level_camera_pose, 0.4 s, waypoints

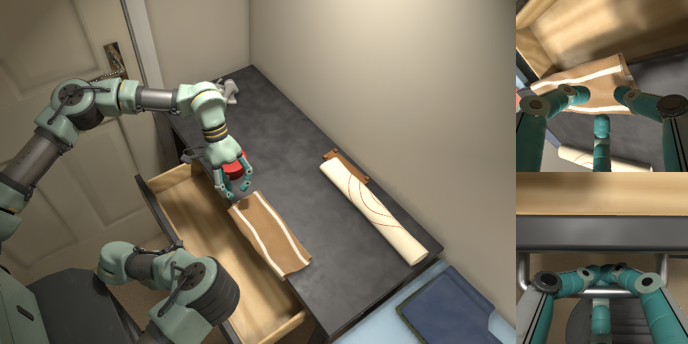R -202 989 401, 36 89 26, 12 23 -97, 0, tips 0 -8 145, 5 1 145, -5 1 145. L -50 809 558, 25 89 -39, -56 46 69, 30, tips 0 23 147, 19 -11 147, -20 -11 147. Base. Camera 1732, 1 80 60, 100 -2 0
R450747350536589526512523403000t500500500i500500500m500500500 L488702390525589461444546569030t500500500i500500500m500500500 B500500500

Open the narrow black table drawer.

R446747348533592523511521403029t500522485i471486475m528486475 L488702390525589462443546568029i499501500
